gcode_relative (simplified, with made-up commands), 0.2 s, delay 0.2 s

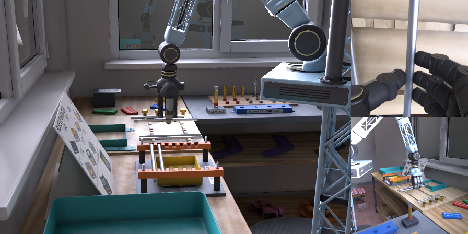R 590 90 76, 4 -6 -100, 50 -86 7, 6, tips 0 -16 175, 30 14 178, 0 14 178, -30 13 178. Base. Camera -197 1828 627, 38 -88 -28, -92 -40 0

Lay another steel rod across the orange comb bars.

G91 G1 X-17.2 Y35.1 Z13.8 A-3.2 B-2.3 C7.3 S0.0
